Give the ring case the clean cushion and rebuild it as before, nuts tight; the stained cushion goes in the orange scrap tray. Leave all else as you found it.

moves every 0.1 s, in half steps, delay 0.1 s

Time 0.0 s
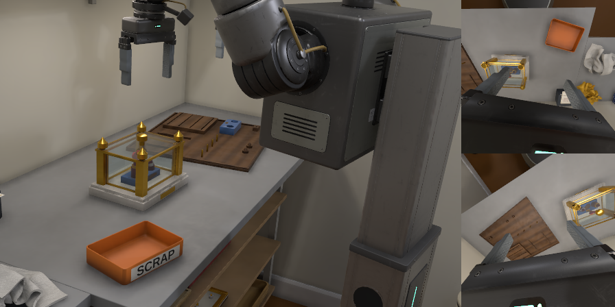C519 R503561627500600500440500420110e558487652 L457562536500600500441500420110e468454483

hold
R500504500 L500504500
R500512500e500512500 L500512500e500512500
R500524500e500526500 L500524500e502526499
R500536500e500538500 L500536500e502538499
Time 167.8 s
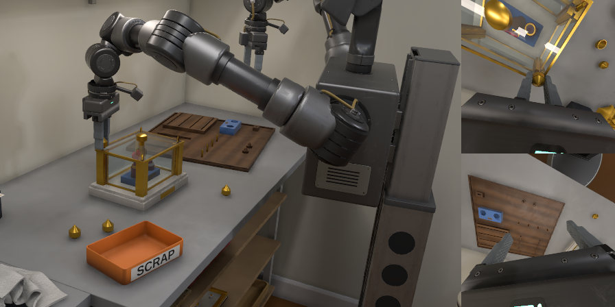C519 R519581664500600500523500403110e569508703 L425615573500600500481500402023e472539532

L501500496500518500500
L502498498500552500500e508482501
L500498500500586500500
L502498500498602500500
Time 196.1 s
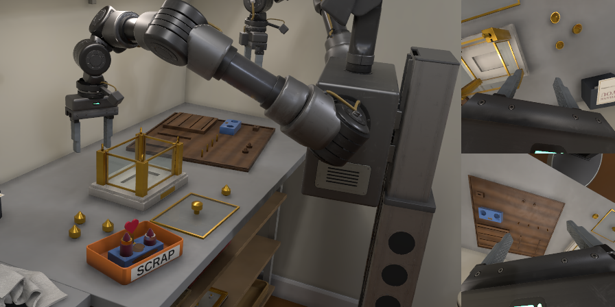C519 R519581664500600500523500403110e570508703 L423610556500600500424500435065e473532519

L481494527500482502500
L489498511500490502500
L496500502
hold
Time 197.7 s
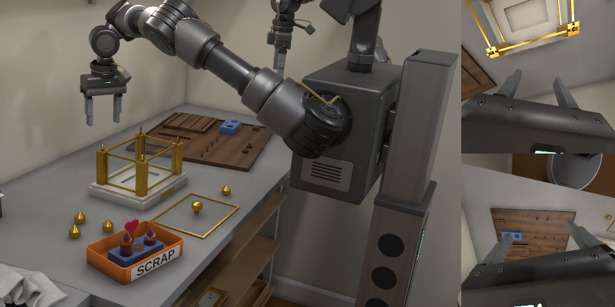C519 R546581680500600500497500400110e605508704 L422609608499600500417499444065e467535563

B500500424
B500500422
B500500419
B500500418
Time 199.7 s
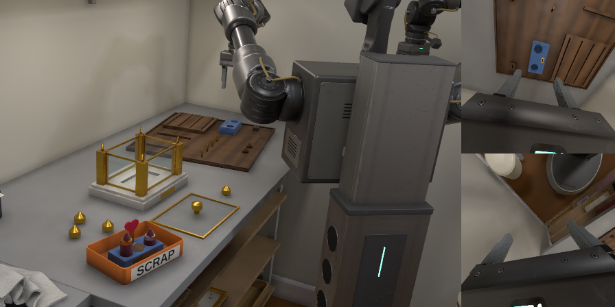C519 R643581676499600500422500437110e700508647 L508609723499600500403499526065e503535660

hold
hold
L506526502
L510554503
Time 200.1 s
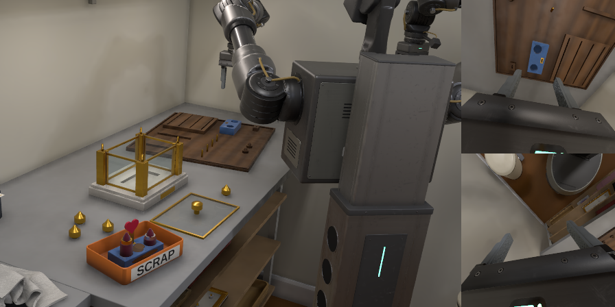C519 R642581676500600500422500437110e700508647 L507609723499600501403499526065e502535660

L509568505498502499500
L510564508
L511552506500502500500
L508534502
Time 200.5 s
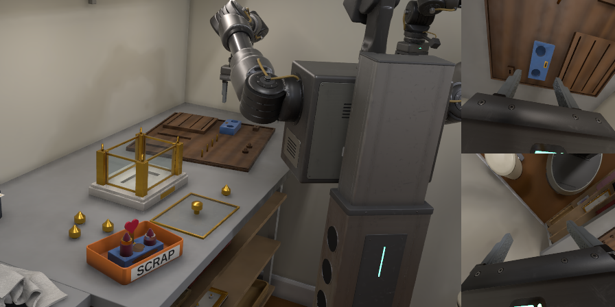C519 R642581676500600500422500437110e700508647 L510623724500600499404500527065e501542663

L502516501
hold
hold
hold
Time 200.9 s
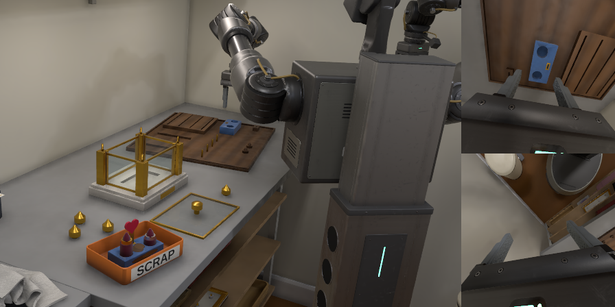C519 R642581676500600500422500437110e700508647 L510627725500600500404500527065e500545664

hold
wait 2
L490506492500498500505
L483516488500494500500
L486532491
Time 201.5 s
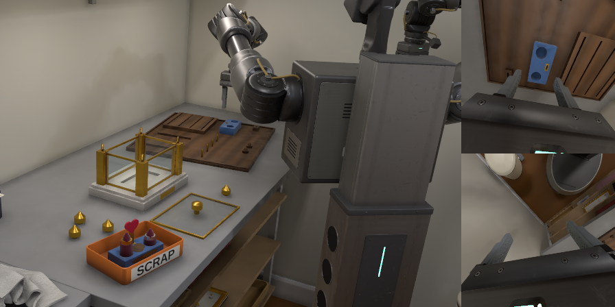C519 R643581676500600500422500437110e700508647 L509627724499600500403500526066e499545663

L492544498
L500552500
L502552501
L500540500
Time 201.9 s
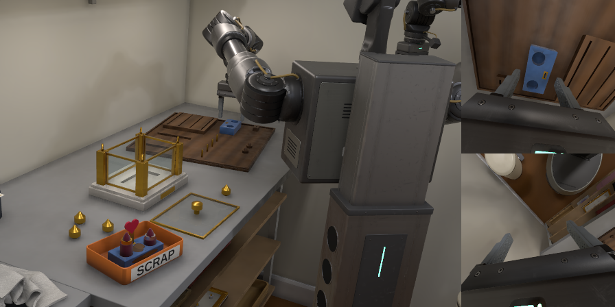C519 R642581676500600500422500437110e700508647 L508637723500600500403500525070e495551664

L498528499
L500514500
hold
hold
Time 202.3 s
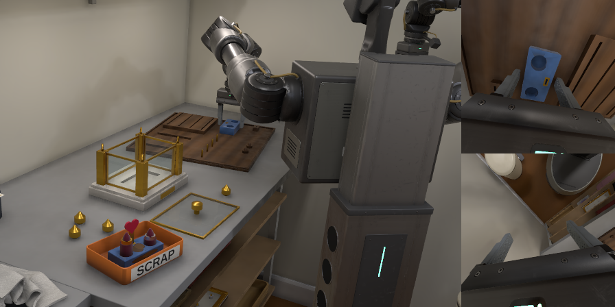C519 R642581676500600500422500437110e700508647 L508642723500600500403500525070e495555665

L501500498
hold
hold
L500498500501500498479
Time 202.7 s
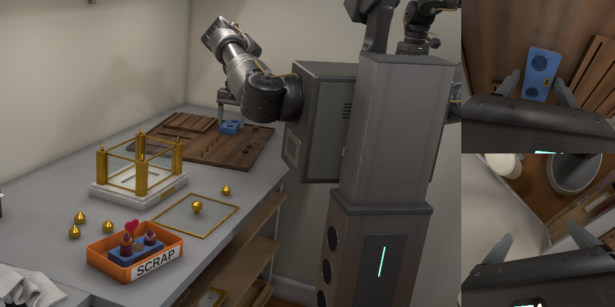C519 R642581676500600500422500437110e700508647 L508642723500600500403500525070e494555665

hold
hold
L500500500
Le503492499
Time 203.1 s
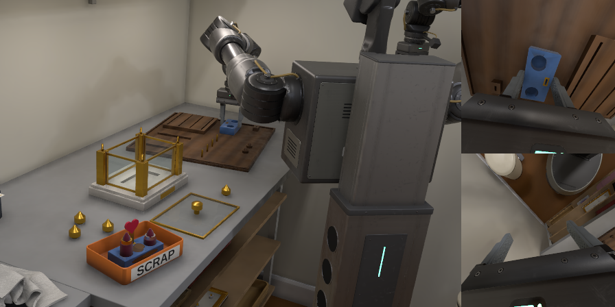C519 R642581676500600500422500437110e700508647 L508642723500600500403500525053e494555664

hold
L500498500500500500494
L503484497500504500500
L508468496500510500500
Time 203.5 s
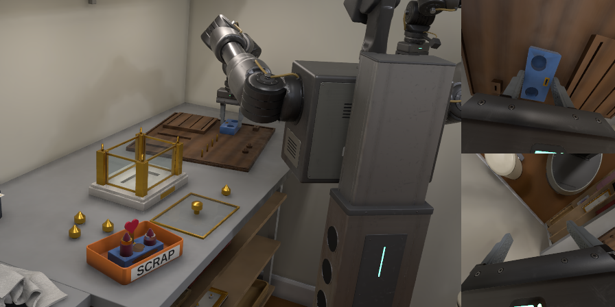C519 R642581676500600500422500437110e700508647 L508642723500600500403500525053e494554664

L515466492500516500500
L524468491499524502500
L532468487499534502500
L539460483500542500500
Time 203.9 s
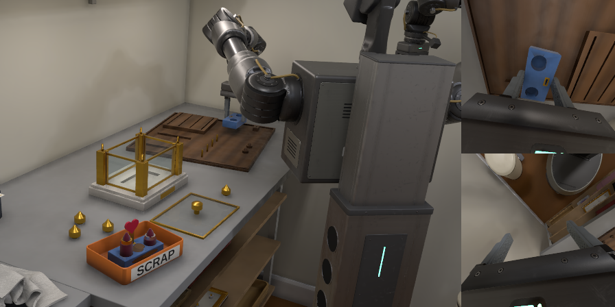C519 R642581676500600500422500437110e700508647 L512635721500600500408500539053e495549663

L552452477501554498500
L561442474500564500500
L566438473500568500500
L566438473498568499500e538440481
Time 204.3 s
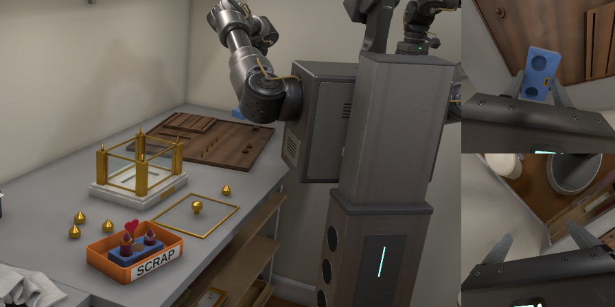C519 R642581676500600500422500437110e700508647 L523624716500600501433500574053e498539660

L564440473498568499500e541440478
L561442474500566500500
L556448476500558500500
L547456480500550500500
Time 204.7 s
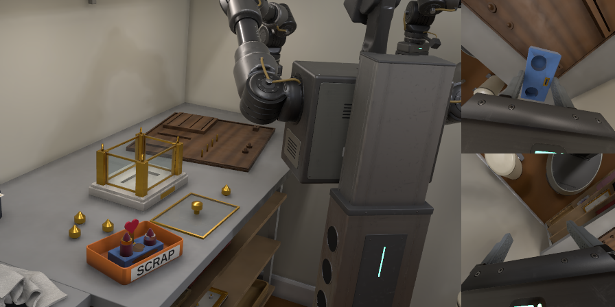C519 R642581676500600500422500437110e700508647 L537611711500600500476500597053e506527656

L536468487500538500500
L524478491500524500500
L512488496500512500500
hold
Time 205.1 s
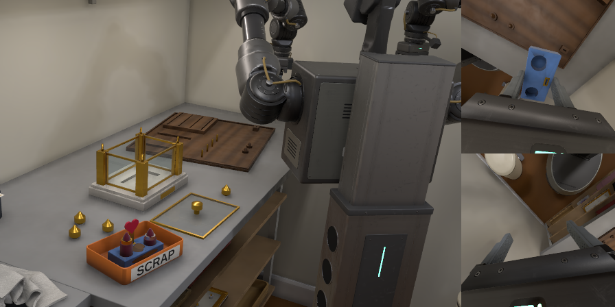C519 R642581676500600500422500437110e700508647 L544605708500600500501500600053e512521653

hold
hold
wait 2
L500500500
hold
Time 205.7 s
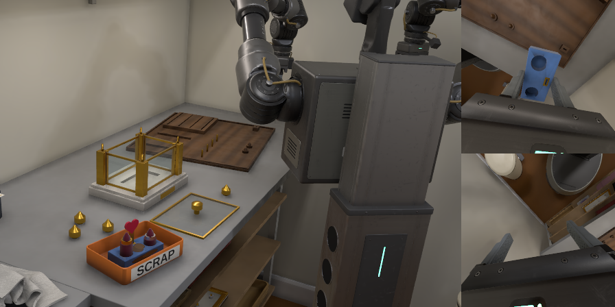C519 R642581676500600500422500437110e700508647 L544605708500600500502500600053e512520653

hold
B500500502
B500500508
L500500500 B500500517
B500500526
R496500501 B500500535
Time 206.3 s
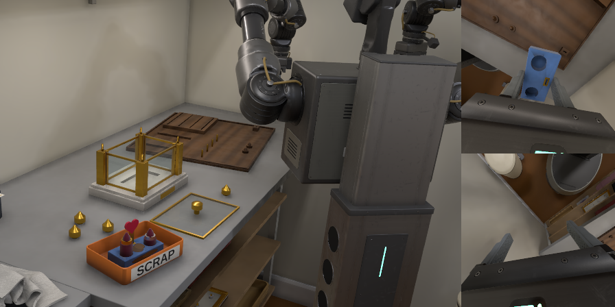C519 R640581677499600500423500436110e698508650 L541605707500600500499500600053e510520651

L496500499 B500500543
B500500551
R498498499 B500500557
B500500563
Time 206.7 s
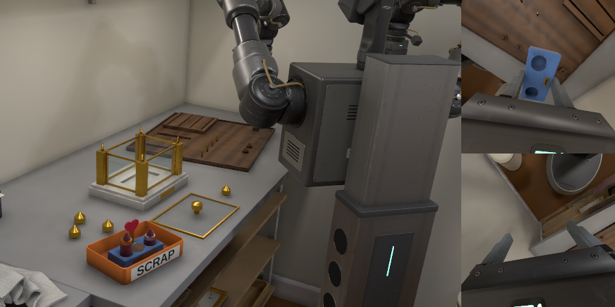C519 R626581683500600500432500426110e687508663 L524605699500600500487500599053e501520640

L498498499 B500500568
B500500574
R498500499 L498500499 B500500577
B500500580
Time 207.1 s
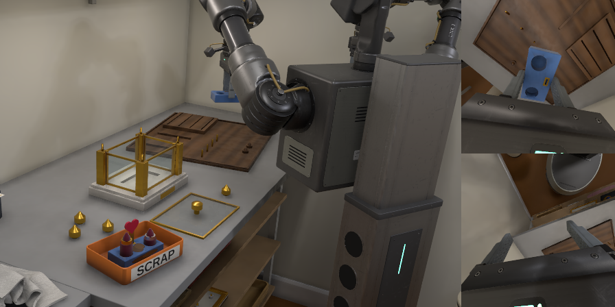C519 R600581688500600500451500413110e660508685 L496605681500600500464500593053e486520614

L500500497 B500500581
B500500582
B500500583
B500500581
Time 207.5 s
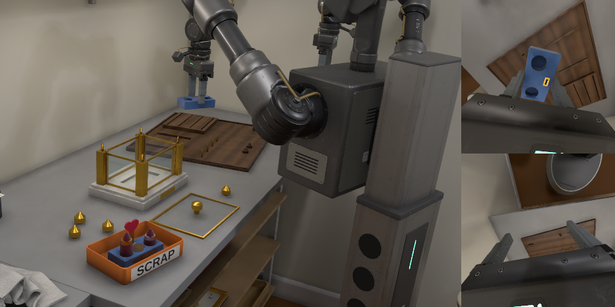C519 R574581687500600500471500404110e638508696 L475605658500600500445500583053e480520594

B500500578
B500500576
B500500570
B500500566
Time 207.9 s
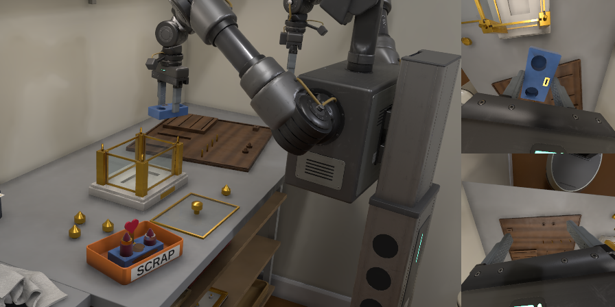C519 R545581679500600500497500400110e600508704 L457605625500600500425500566053e478520562

B500500559
B500500553
L501498502 B500500546
B500500537
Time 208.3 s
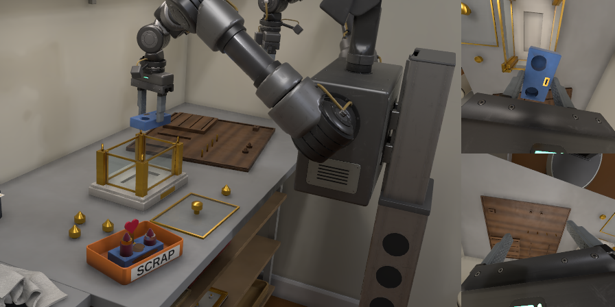C519 R528581670500600500513500401110e583508704 L450605603500600500416500553053e481520547

R502500502 B500500530
L502500502 B500500521
R502500502 B500500512
L501500504
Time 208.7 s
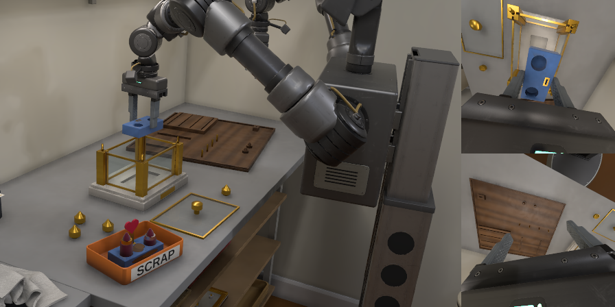C519 R519581664500600500522500403110e570508703 L448605589500600500411500545053e484520536

R502500502
hold
hold
hold
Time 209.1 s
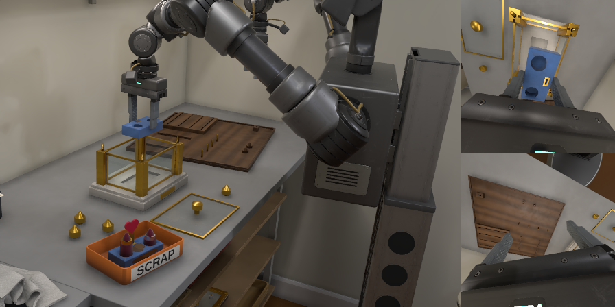C519 R519581664500600500523500403110e570509703 L448605590500600500411500545053e484520537

L500506488500498500500
L501512478
L500508484500498500500
L499502494
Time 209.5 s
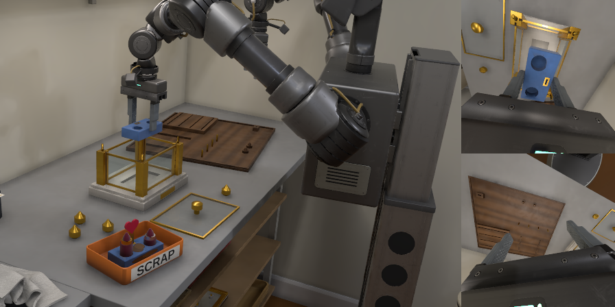C519 R519581664500600500523500403110e570509703 L448606587500600500410500544053e483521534

hold
hold
hold
hold
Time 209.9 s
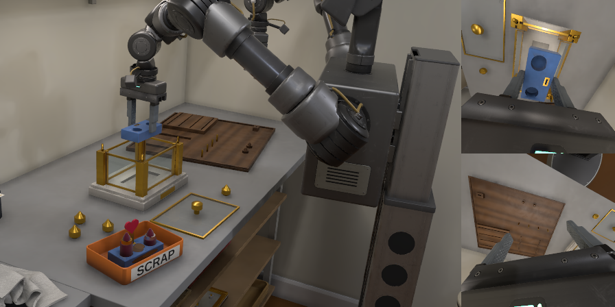C519 R519581664500600500523500403110e570509703 L448606587500600500410500543053e483521534

hold
hold
L502530498500498500500
L501560496500496498500
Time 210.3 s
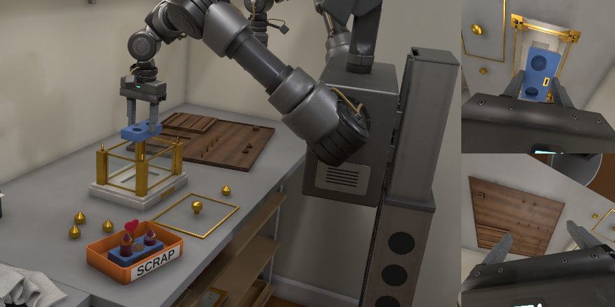C519 R519581664500600500523500403110e570509703 L448606587500600500410500543053e483521534

L499578496
L500580498
L502576500
L502566502502500502500e480536503
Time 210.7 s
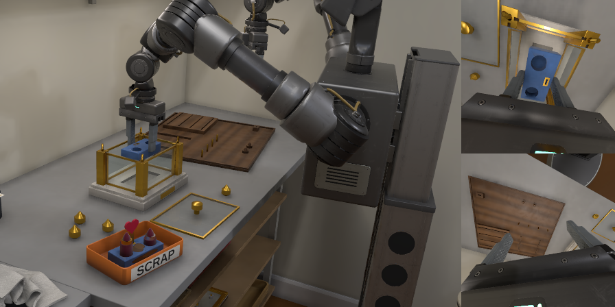C519 R519581664500600500523500403110e570509703 L448621586501600500409501542053e477530533

L500552502
L500540500
L500520500
L500506500
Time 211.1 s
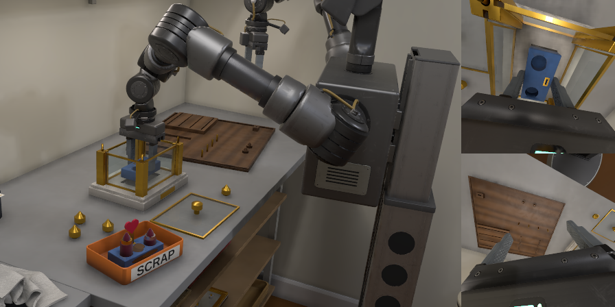C519 R519581664500600500523500403110e570508703 L448634586500600500409500542053e473537534

hold
hold
hold
hold
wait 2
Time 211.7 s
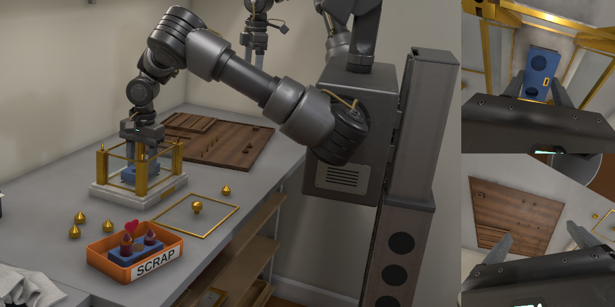C519 R519581664500600500523500403110e570508703 L448634586500600500409500542053e473537534

hold
L500502498
L500504498
L500508498
L500510500
L500510500
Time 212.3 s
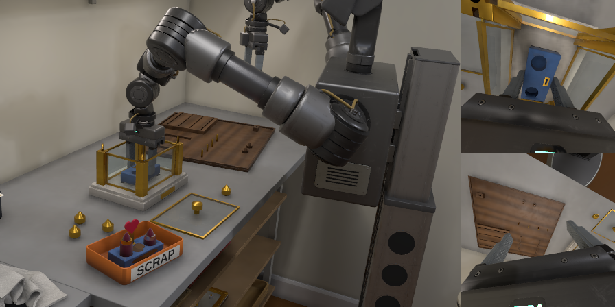C519 R519581664500600500523500403110e570508703 L448636586500600500409500542053e473538534

L500508500
L500508500
L500510500
L500508500
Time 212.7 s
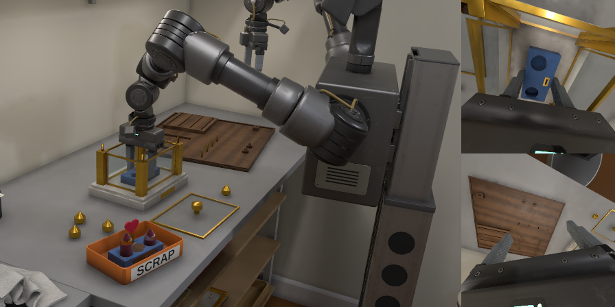C519 R519581664500600500523500403110e570508703 L448638586500600500409500542053e472539534

hold
L500500500
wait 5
L500500498500500500512
hold
hold
hold
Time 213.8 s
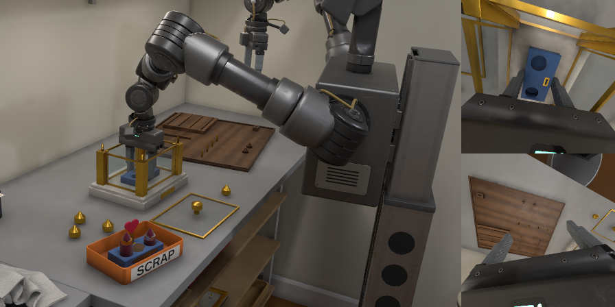C519 R519581664500600500523500403110e570508703 L448638586500600500409500542065e472540534

L500490500
L500466500
L502446500
L502436500
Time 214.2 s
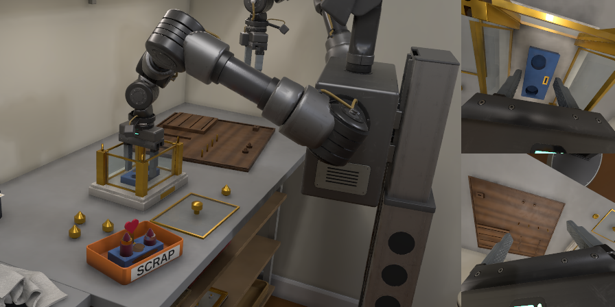C519 R519581664500600500523500403110e570508703 L448635586500600500409500542065e473538534

L500432500
L498432500
L501436494
L503442479498502500500
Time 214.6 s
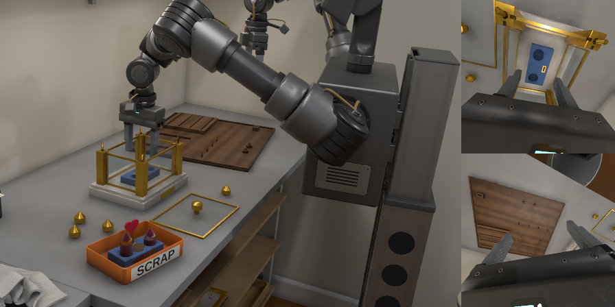C519 R519581664500600500523500403110e570508703 L448619586500600501409500542065e477528532

L507454459498504500500e518462465
L508472438500506500500e513468444
L508488424500506500500e507480429
L509496414500506498500e504486421
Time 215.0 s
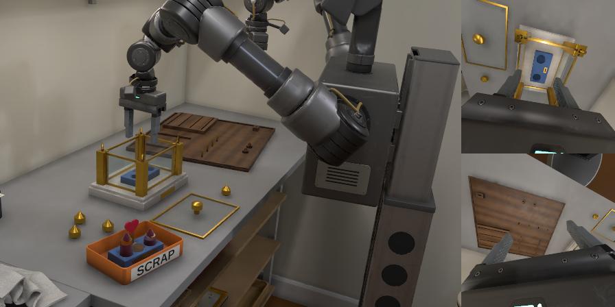C519 R519581664500600499523500403110e570509703 L449611576500600500411500545065e480521520

L510500408500506498500e507488414
L513500397500508500500e505502399
L515502387500510500500e507512388
L515504381500510500500
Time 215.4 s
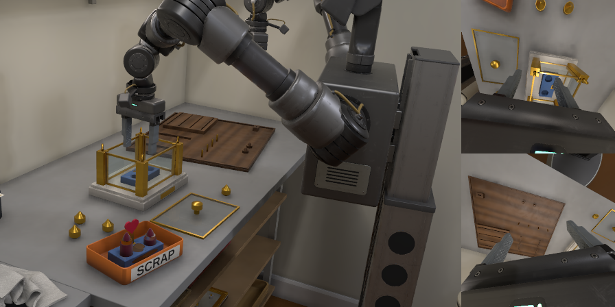C519 R519581664500600499523499403110e570508703 L451611555500600500413500550065e481521499

L515510381500508500500e520518390
L515518385498508500500e518534393
L515524387498510500500e523536400
L513530387498510498500e530532407
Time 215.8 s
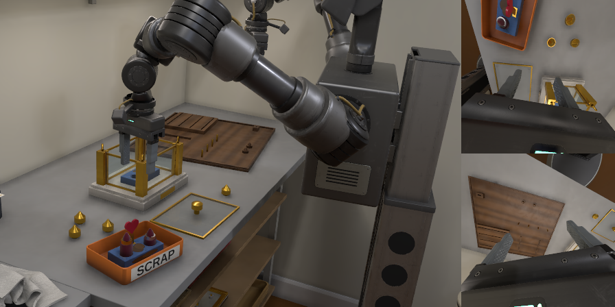C519 R519581664500600500523500403110e570508703 L454613532500600501416499555065e484525480

L514530393500508498500e535530415
L514528405500506500500
L510520426498506500500
L507514447498504500500
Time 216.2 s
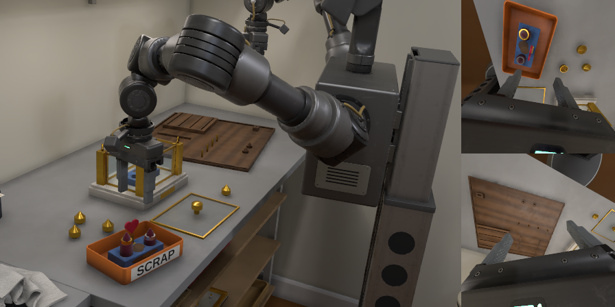C519 R519581664500600500523500403110e570508703 L457619509500600501420500560065e491532461

L504508467
L500504484
L499500496
hold
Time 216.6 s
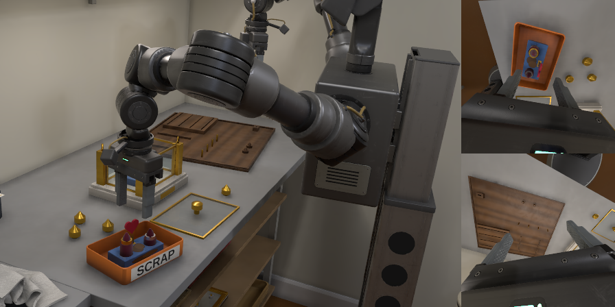C519 R519581664500600500523500403110e570508703 L458621501500600500421500561065e495536455

hold
hold
hold
hold
L496526501500504500460
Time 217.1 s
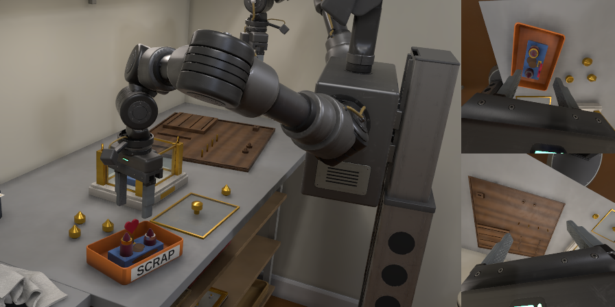C519 R519581664500600500523500403110e570508703 L458621501500600500421500561065e495535455

L494550501500506500460
L496552501500504500460
L498540500500502500463e487532494
L502522500500500500500e493526493
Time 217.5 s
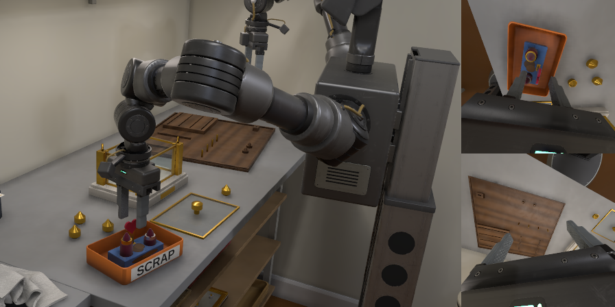C519 R519581664500600500523500403110e570508703 L457629501500600500423500564038e492540455

hold
hold
hold
hold
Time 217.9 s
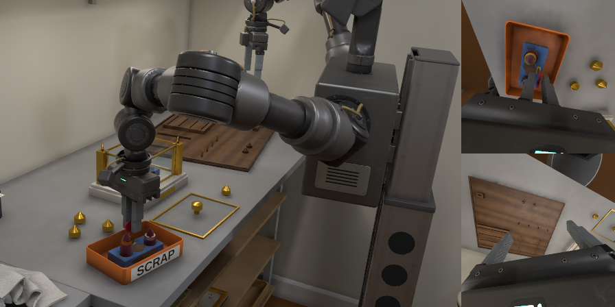C519 R519581664500600500523500403110e570509703 L457632501500600500423500564015e491543454

hold
L500500500500500500484
hold
hold
hold
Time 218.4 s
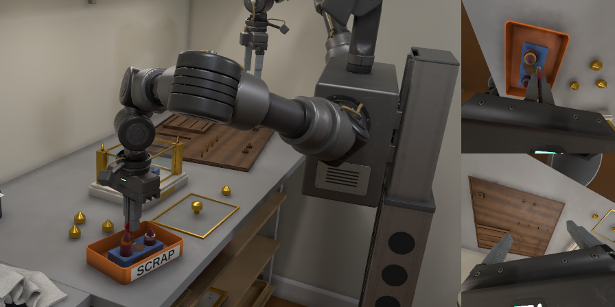C519 R519581664500600500523500403110e570509703 L457632501500600500423500564003e491543454

L500492500
L500478500
L500458500
L500438500
